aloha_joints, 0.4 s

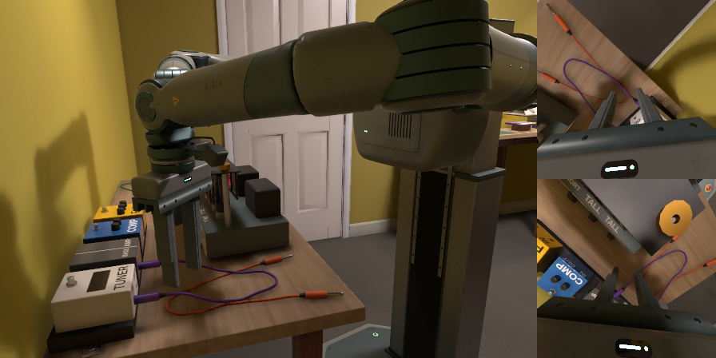R joints 96 23 -99 97 94 -82 48, 611 -64 105, 0 0 -100, -43 90 0, 37. L joints 95 23 -100 86 94 -81 9, 666 95 87, 1 0 -100, 81 59 0, 47. Torso joints 652. Base. Camera 798 628 377, -46 -85 -26, -87 49 -3
[1.652, 0.401, -1.752, 1.506, 1.647, -1.418, 0.153, 0.36, 1.679, 0.397, -1.729, 1.687, 1.649, -1.439, 0.832, 0.29, 0.652, 0.000, 0.000, 0.000]

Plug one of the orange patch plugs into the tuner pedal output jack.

[1.653, 0.513, -1.747, 1.755, 1.617, -1.421, -0.487, 0.39, 1.686, 0.359, -1.715, 1.809, 1.649, -1.443, 0.239, 0.29, 0.649, 0.000, 0.000, 0.000]
